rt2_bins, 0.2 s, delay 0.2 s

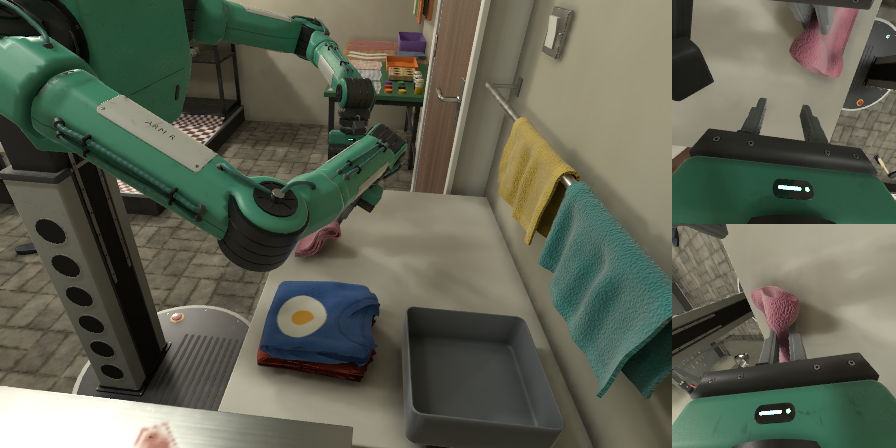R 485 36 79, -46 6 -89, 88 -10 -46, 14. L 509 158 112, 0 -21 -98, -100 -1 0, 50. Base. Camera 561 -734 571, -8 83 -55, 99 11 3

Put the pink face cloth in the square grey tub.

0 132 124 144 127 124 120 238 128 128 128 128 128 128 138 128 128 128
